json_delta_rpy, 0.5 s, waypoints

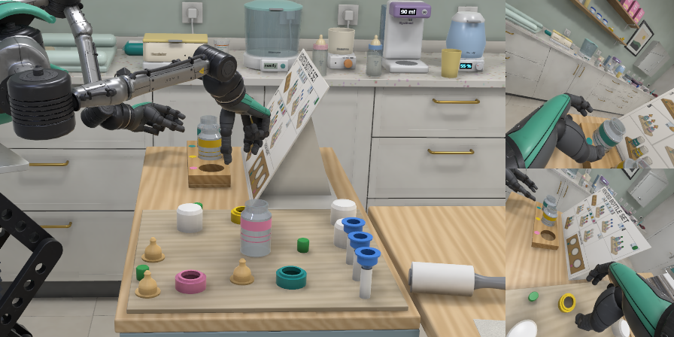R 374 -439 153, 1 0 -100, 94 34 1, 64, tips 15 7 124, 24 86 125, 6 86 125, -10 40 66, -21 40 59. L 503 -5 89, 80 -48 -36, -51 -86 -1, 66, tips 15 -6 124, 24 -87 126, 6 -87 125, -10 -40 66, -22 -39 60. Base. Camera -542 -1703 642, 57 76 -32, 80 -59 2

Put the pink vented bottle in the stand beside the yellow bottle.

{"right": {"position": {"x": -59.5, "y": -133.8, "z": -14.4}, "rotation": {"roll": -0.4, "pitch": 0.4, "yaw": 0.0}, "thumb": {"thumb_x": -0.1, "thumb_y": 0.9, "thumb_z": -0.1}, "index": {"index_x": 0.0, "index_y": 0.2, "index_z": 0.0}, "middle": {"middle_x": 0.0, "middle_y": 0.2, "middle_z": 0.0}, "ring": {"ring_x": -0.1, "ring_y": 0.0, "ring_z": 0.0}, "little": {"little_x": 0.2, "little_y": 0.0, "little_z": 0.1}}, "left": {"position": {"x": 0.3, "y": 0.0, "z": 0.0}, "thumb": {"thumb_x": 0.1, "thumb_y": 0.3, "thumb_z": 0.0}, "index": {"index_x": 0.0, "index_y": -0.2, "index_z": 0.0}, "middle": {"middle_x": 0.0, "middle_y": -0.2, "middle_z": 0.0}, "ring": {"ring_x": 0.0, "ring_y": -0.1, "ring_z": -0.5}, "little": {"little_x": 0.3, "little_y": 0.0, "little_z": -0.4}}, "base": {"forward": -0.1, "left": -0.1, "turn_left": 0.0}}
